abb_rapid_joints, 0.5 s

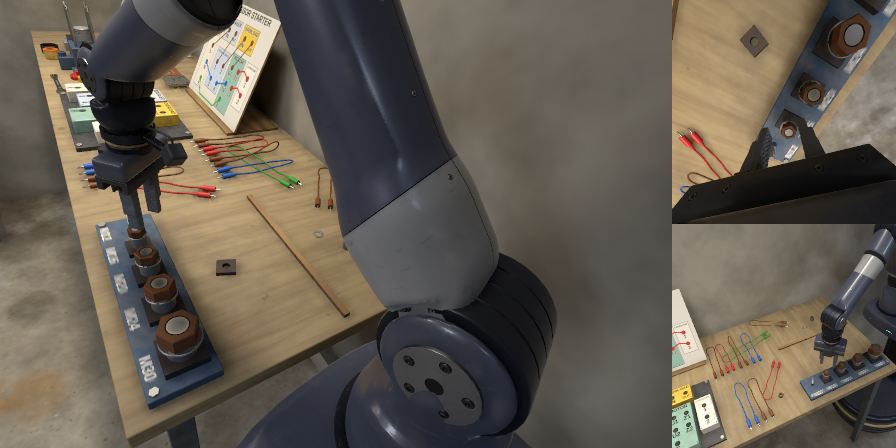R joints -11 45 78 0 56 152, 554 101 98, 1 0 -100, -63 78 -1, 39. Torso joints 550. Base. Camera 14 225 483, 55 -59 -59, -65 -75 15
MoveAbsJ [-11.5,45.1,78.3,0.0,55.8,152.3], vmax, fine, tool0;
g_MoveTo 38.6;
Set_torso [549.6];
Set_base [0.0,0.0,0.0];

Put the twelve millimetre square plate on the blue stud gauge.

MoveAbsJ [-3.5,39.0,97.5,0.1,43.0,130.4], vmax, fine, tool0;
g_MoveTo 48.3;
